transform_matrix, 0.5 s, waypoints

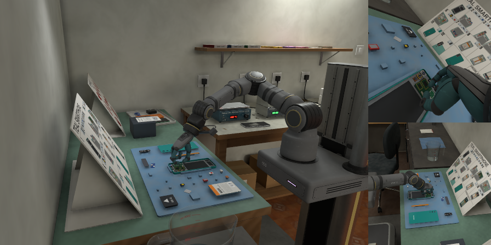R 515 -82 19, 1 6 -100, 97 24 3, 5, tips 15 27 91, 15 52 92, 6 36 62. Base. Camera 804 749 452, -32 -90 -30, -94 33 1
matrix: -0.243 0.970 0.012 0.515 0.969 0.242 0.055 -0.082 0.051 0.025 -0.998 0.019; gripper: 0.005; thumb: 0.015 0.027 0.091; index: 0.015 0.052 0.092; middle: 0.006 0.036 0.062
base: 0.000 0.000 0.000

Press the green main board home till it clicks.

matrix: -0.640 0.768 0.012 0.524 0.769 0.640 0.019 -0.082 0.006 0.021 -1.000 0.020; thumb: 0.014 0.027 0.091; middle: 0.006 0.037 0.062
